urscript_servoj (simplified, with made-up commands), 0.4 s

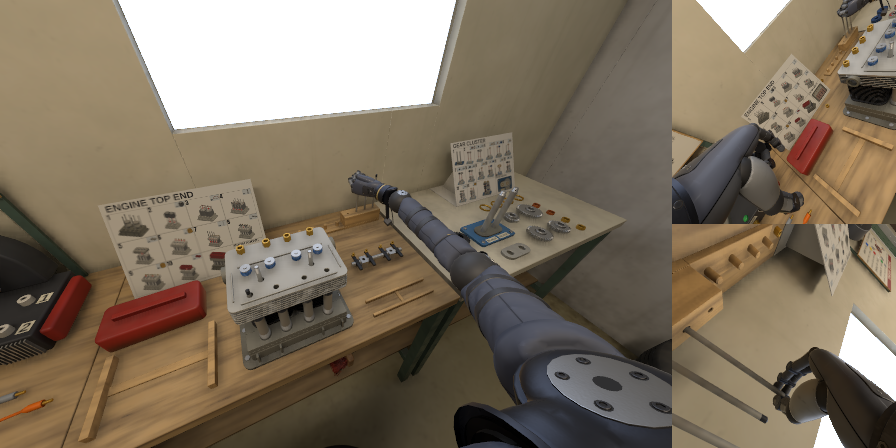R joints 51 38 -34 49 -40 21 -1, 816 -423 221, 94 -34 0, 34 94 0, 3, tips 15 36 124, 23 54 125, 7 54 125, -10 41 57, -22 41 52. L joints 99 83 -74 110 98 -77 4, 470 371 350, -1 0 -100, -91 42 1, 43, tips 15 -7 125, 15 -87 126, 6 -43 74, -10 -40 66, -21 -39 60. Torso joints 683. Base. Head -23 39. Camera 130 -34 626, 72 -31 -63, -39 -92 0
right: servoj([0.8965, 0.6632, -0.6018, 0.8551, -0.6914, 0.3678, -0.0185])
right: rq_move(248)
right: set_thumb([0.015, 0.036, 0.124])
right: set_index([0.023, 0.054, 0.125])
right: set_middle([0.007, 0.054, 0.125])
right: set_ring([-0.010, 0.041, 0.057])
right: set_little([-0.022, 0.041, 0.052])
left: servoj([1.7361, 1.4495, -1.2836, 1.9217, 1.7091, -1.3482, 0.0777])
left: rq_move(142)
left: set_thumb([0.015, -0.007, 0.125])
left: set_index([0.015, -0.087, 0.126])
left: set_middle([0.006, -0.043, 0.074])
left: set_ring([-0.010, -0.040, 0.066])
left: set_little([-0.021, -0.039, 0.060])
set_torso([0.683])
set_base([0.000, 0.000, 0.0000])
set_head([-0.4036, 0.6776])

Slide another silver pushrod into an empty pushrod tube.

right: servoj([1.0054, 0.7710, -0.7818, 0.9705, -0.7242, 0.2831, 0.1999])
right: rq_move(255)
right: set_thumb([0.016, 0.049, 0.120])
right: set_index([0.022, 0.048, 0.123])
right: set_middle([0.006, 0.047, 0.122])
right: set_ring([-0.011, 0.042, 0.056])
right: set_little([-0.022, 0.042, 0.051])
left: set_ring([-0.010, -0.039, 0.065])
set_base([0.000, 0.000, 0.0001])
set_head([-0.4007, 0.6792])
